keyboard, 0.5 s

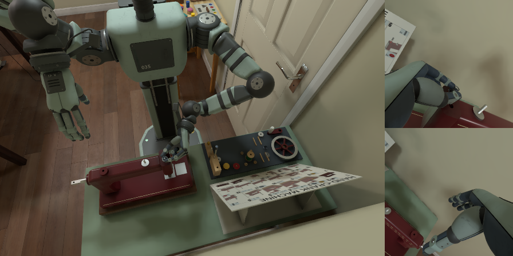R -248 371 262, 0 100 0, 24 0 -97, 81, tips 13 -10 103, 18 89 104, 3 90 105, -11 90 102. L -90 608 267, -80 17 -58, -59 -4 81, 2, tips 13 -30 105, 13 -52 106, 6 -37 57, -8 -35 50. Base. Camera 849, 0 85 53, 100 0 0

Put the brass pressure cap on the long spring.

L> z8 thumb 0 8 0 index 0 -5 0 middle 0 0 2 ring 0 0 2
